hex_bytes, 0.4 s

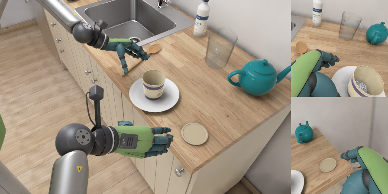R 2 537 372, 18 70 69, 97 -2 -24, 96, tips 15 -18 120, 21 108 123, 4 112 122, -13 113 118, -28 110 98. L -32 600 715, 57 66 -49, -64 -3 -77, 96, tips 15 12 123, 21 -106 124, 3 -106 125, -12 -107 121, -27 -101 104. Camera 1630, 0 74 67, 100 0 0

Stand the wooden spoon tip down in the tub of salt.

7F075470579D8DC8A800F800800800800800800800800800800800800800800800800800800800800800000800800800800800800800800800800800800800800800
